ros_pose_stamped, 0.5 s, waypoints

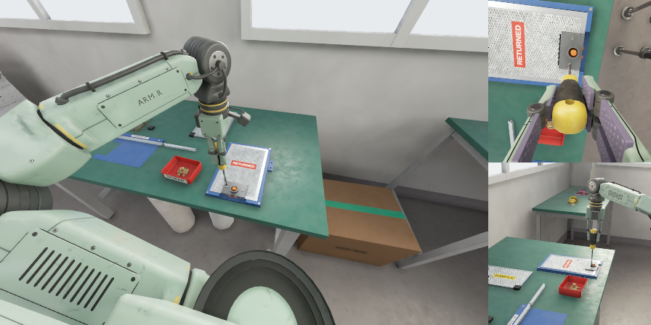R 559 166 192, 0 0 -100, -100 -9 0, 31. Base. Head 13 47. Camera 234 18 530, 67 16 -73, 23 -97 0
pose: {position: {x: 0.5592, y: 0.1664, z: 0.1923}, orientation: {x: -0.737, y: 0.676, z: -0.001, w: 0.001}}
gripper: {position: 0.0307}
base: {forward: 0.0000, left: 0.0000, turn_left: 0.000}
head: {pan: 0.231, tilt: 0.818}

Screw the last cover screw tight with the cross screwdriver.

pose: {position: {x: 0.5614, y: 0.1659, z: 0.1854}, orientation: {x: -0.537, y: 0.843, z: 0.000, w: 0.002}}
gripper: {position: 0.0216}
base: {forward: -0.0001, left: 0.0000, turn_left: 0.000}
